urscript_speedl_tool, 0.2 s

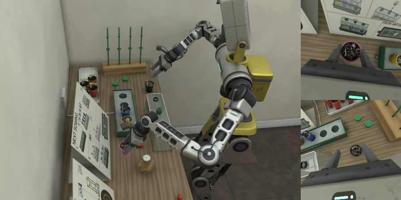R 75 1073 1493, -65 76 -2, -2 0 100, 68. L -54 1112 941, -48 88 -1, -1 0 100, 55. Base. Camera 1231, 4 65 76, 100 -5 0

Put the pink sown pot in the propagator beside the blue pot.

speedl(in_tool([-0.015, 0.030, -0.016, -0.05, 0.00, 0.07]), a=5) # right
rq_move(98) # right
speedl(in_tool([0.045, 0.226, -0.042, -0.16, 0.00, 0.31]), a=5) # left
rq_move(150) # left
set_base([0.000, 0.000, 0.00])
